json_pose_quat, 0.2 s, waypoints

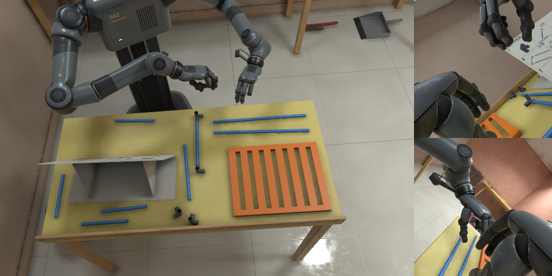R 436 146 1003, 23 26 -94, 31 90 32, 29, tips 17 24 123, 26 70 125, 6 70 125, -13 41 66. L 497 265 929, 45 -45 -77, -55 54 -64, 32, tips 17 -22 124, 26 -71 125, 6 -70 125, -13 -40 67. Base. Camera 1222 -150 2051, -48 17 -86, 43 90 -6
{"right": {"position": [0.436, 0.146, 1.003], "rotation": [0.092, 0.173, 0.969, 0.149], "gripper": 0.029, "thumb": [0.017, 0.024, 0.123], "index": [0.026, 0.070, 0.125], "middle": [0.006, 0.070, 0.125], "ring": [-0.013, 0.041, 0.066]}, "left": {"position": [0.497, 0.265, 0.929], "rotation": [0.130, -0.362, 0.867, -0.315], "gripper": 0.032, "thumb": [0.017, -0.022, 0.124], "index": [0.026, -0.071, 0.125], "middle": [0.006, -0.070, 0.125], "ring": [-0.013, -0.040, 0.067]}, "base": [0.000, 0.000, 0.000]}

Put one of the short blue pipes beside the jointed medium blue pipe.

{"right": {"position": [0.419, 0.150, 1.010], "rotation": [0.065, 0.123, 0.979, 0.147], "gripper": 0.030, "index": [0.026, 0.070, 0.124], "middle": [0.006, 0.070, 0.124]}, "left": {"position": [0.497, 0.265, 0.930]}}
